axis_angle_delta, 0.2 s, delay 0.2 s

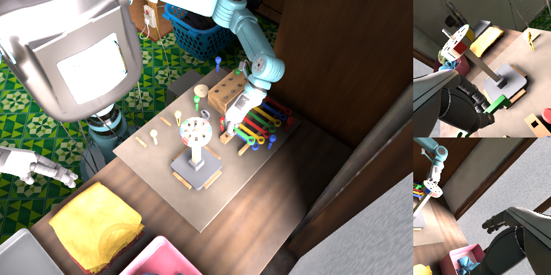R 447 -282 353, 26 22 -94, 72 61 34, 96, tips 15 -12 123, 21 106 124, 4 106 125. L 541 214 154, 0 1 -100, -9 100 1, 5, tips 15 -36 125, 20 -56 125, 4 -56 125. Base. Camera 879 -238 991, -37 37 -85, 68 73 2

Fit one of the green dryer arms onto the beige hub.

right position: 0.0 0.0 0.0; middle: 0.0 0.0 0.0
left position: 1.5 -4.9 10.3; rotation: -0.66 0.12 0.74 1.4; gripper: 0.0; thumb: 0.2 -1.6 -0.6; index: 0.0 1.0 -0.4; middle: 0.0 0.6 -0.2
base: 0.0 0.0 0.0
